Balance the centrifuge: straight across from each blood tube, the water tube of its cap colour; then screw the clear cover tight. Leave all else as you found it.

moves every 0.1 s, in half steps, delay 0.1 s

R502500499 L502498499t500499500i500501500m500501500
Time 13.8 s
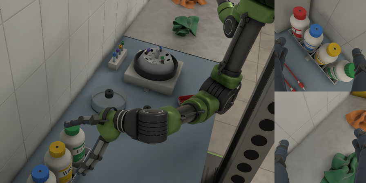C541 R581682684464554576591504541126t500425646i512574647m488574647e636673567 L480682393425564482461480590126t500575645i512426647m488426647e588671447

L504494511500502500500t500491500i500509500m500509500
L507486527497506499500t500488500i500512500m500512500
L510486558497514497500t500489500i500511500m500511500
L516490588493522494500t500489500i500511500m500511500
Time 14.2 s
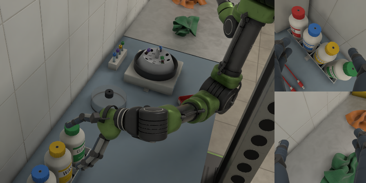C541 R581682684464554576591504541126t500425646i512574647m488574647e636673567 L481681396425564483463481591112t500565646i512436647m488436647e589671447

L518502615491528493500t500489500i500511500m500511500
L522510629491532493500t500489500i500511500m500511500
R503498501 L523516637490532491500t500489500i500511500m500511500
L524518639490534491500t500489500i500511500m500511500
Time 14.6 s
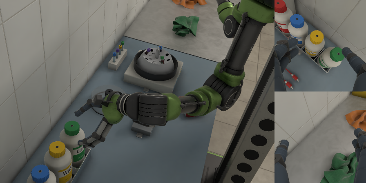C541 R581682684464554576591504541126t500425646i512574647m488574647e636673567 L483682413425566490475486596086t500552646i512449647m488449647e593672452

L522520642490534491500t500489500i500511500m500511500
L524520641490534491500t500489500i500511500m500511500
L524520641490534491500t500489500i500512500m500512500
L524520641490534491500t500488500i500512500m500512500
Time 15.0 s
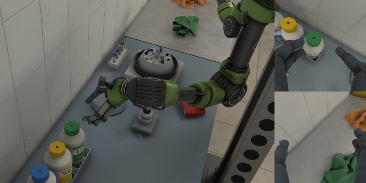C541 R581682684464554576591504541126t500425646i512574647m488574647e636673568 L486685435428569499492493599059t500539646i512462647m488462647e599673458

L522520640491534493500t500488500i500512500m500512500
L522522640491536493500t500498499i500502499m500502499
L522520640490536491500t500490497i500508498m500508498
L522520642490536491500t500495500i500505500m500505500
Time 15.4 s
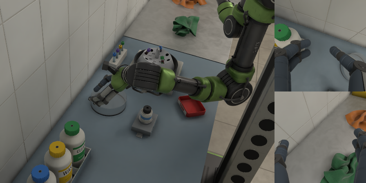C541 R581682685464554576591504541126t500425646i512574647m488574647e636673568 L490689458431572508510499599039t500528645i512473646m488473646e605673460

L522520642490534491500i500504500m500504500
L524520641490534491500t500499500
L524520639490534491500t500487495i500510497m500510497
L524520639490534491500t500499500i500500501m500500501
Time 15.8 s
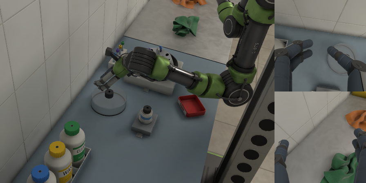C541 R581682685464554576591504541126t500425646i512574647m488574647e636673568 L493692480437576515528504596027t500522645i512478646m488478646e606673459

L522522640490534491500t500494499i500504499m500504499
L522520642492534490500t500506502i500497501m500497501
L521520643492534490500
L522520642492534490500
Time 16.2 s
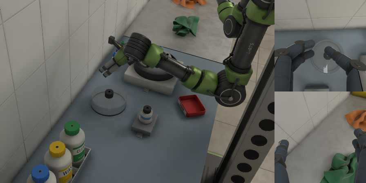C541 R581682685464554576591504541126t500425646i512574647m488574647e636673568 L496696502445581521545508589021t500519644i512481646m488481646e602673459

L522520640491536493500t500502501
L522520640491536493500
L522520640490534491500
L522520642490534491500
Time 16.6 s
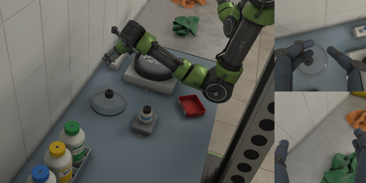C541 R581682685464554576591504541126t500425646i512574647m488574647e636673568 L499699525452584526561510579026t500522645i512479646m488479646e593673462

L522520640490532491500
L522522640493532492500
L521528634493528492500
L521534627495524493500
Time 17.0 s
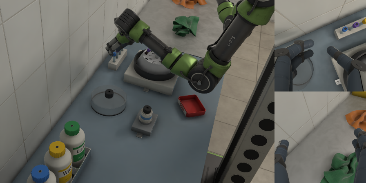C541 R581682685464554576591504541126t500425646i512574647m488574647e636673567 L502703547461588529574511567026t500522646i512479646m488479646e583670470

L519536611496516495500
L515536591
L512528562
L507516534500502500500
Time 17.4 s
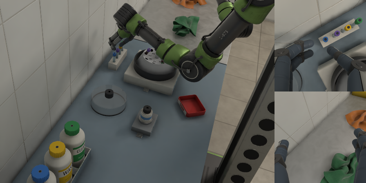C541 R581682685464554576591504541126t500425646i512574647m488574647e636673567 L505709564466589529580511560026t500522646i512479646m488479646e575667480

L505506513
hold
L502500499
hold
hold
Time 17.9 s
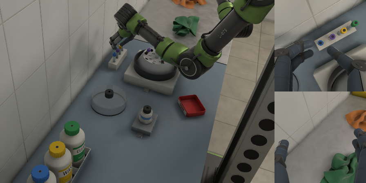C541 R582682685464554576591504541126t500425646i512574647m488574647e636673567 L506710567466589529580511559026t500522646i512479646m488479646e574666483

R501498497 L498508501
L494522502
L490544508502502499500
L487562512
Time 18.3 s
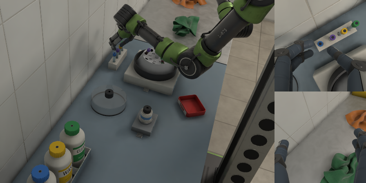C541 R582682685464554576591504541126t500425646i512574647m488574647e636673567 L505712568466589530580511559026t500522646i512479646m488479646e574666483

L487568512
L490562506
L494546502
L499528498
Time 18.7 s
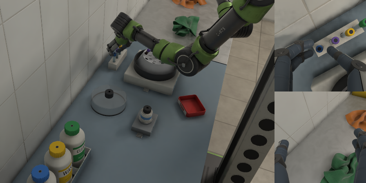C541 R581682685464554576591504541126t500425646i512574647m488574647e636673567 L503722570467589530580510558026t500522646i512479646m488479646e572665485

hold
hold
hold
hold
hold
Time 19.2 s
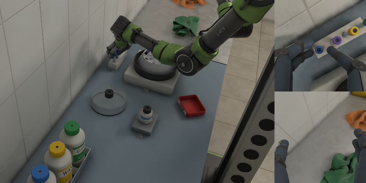C541 R581682685464554576591504541126t500425646i512574647m488574647e636673567 L503725570467589530580510559026t500522646i512479646m488479646e571664485

hold
L501496497
L503496497
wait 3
Lt500495500i500504501m500504501
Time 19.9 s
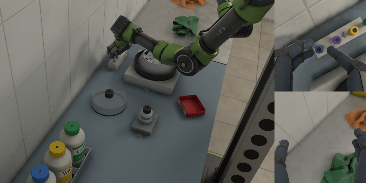C541 R581682685464554576591504541126t500425646i512574647m488574647e636673567 L503725570467589530580510559026t500522646i512479646m488479646e572664485

Lt500492500i500507501m500507501
Lt500496499i500502500m500502500
Lt500497500i500504500m500504500
Li500502499m500502499
Lt500496499i500505499m500505499
Lt500497500i500504500m500504500
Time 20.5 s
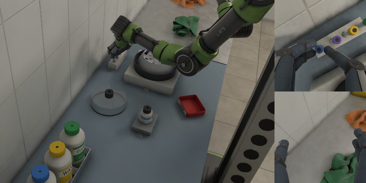C541 R581682685464554576591504541126t500425646i512574647m488574647e636673567 L503725570467589530580510559014t500516645i512485647m488485647e572664485

Lt500498500i500501500m500501500
Lt500496499i500503499m500503499
Lt500495497i500504498
L501494497t500494497i500505498m500505498
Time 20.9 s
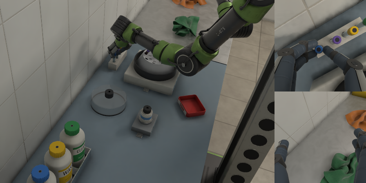C541 R581682685464554576591504541126t500425646i512574647m488574647e636673567 L503725570467589530580510559009t500513645i512487647m488487646e572664485

L501474497t500495498
L501450497
L503418497m500504499
L507396497498500501500
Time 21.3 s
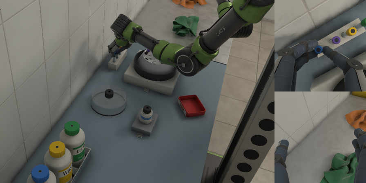C541 R581682685464554576591504541126t500425646i512574647m488574647e636673567 L503722570467589530580510558008t500512644i512487646m488488646e572665485

L522380496493498503500
L542380492487496505500
L570390487477492507500
L595404484470490510500
